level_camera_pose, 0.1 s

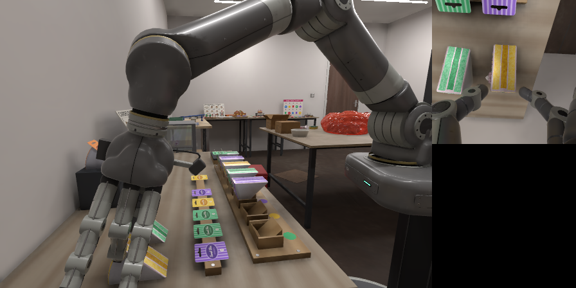R -152 214 325, -25 97 -3, 13 0 -99, 53, tips 0 -40 176, 30 123 159, 0 37 178, -30 122 159. Base. Camera 1071, 0 19 98, 100 1 0
R462554331475597497513500401053t500500500i500500500m500500500r500500500 B500500500

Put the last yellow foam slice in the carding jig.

R462557331475597496513500401053i500502498m500499500r500503497
